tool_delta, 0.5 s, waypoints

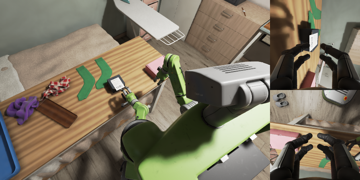R 222 837 609, -8 98 15, -67 6 -74, 12, tips 18 -14 147, 18 14 147, -18 14 147, -18 -14 146. L -36 936 569, -51 34 79, -19 -94 29, 28, tips 18 22 146, 18 -22 146, -18 -22 147, -18 22 147. Base. Camera 1057, 5 85 53, 100 -5 0

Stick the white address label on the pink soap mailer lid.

R500500500500500500501t500500500i500500500m500500500r500500500 L497486520500499500495t500498500i500503499m500503500r500497499 B500501500
